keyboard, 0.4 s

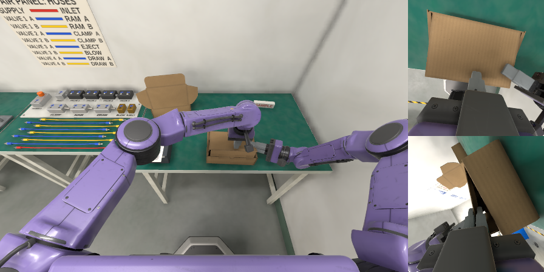R 220 601 415, -90 15 41, 2 95 -31, 7. L 142 569 397, 1 99 10, 100 0 -5, 0. Base. Head 0 52. Camera 700, 0 79 62, 100 0 0

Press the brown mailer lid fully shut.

R> z13 L> f7 w1
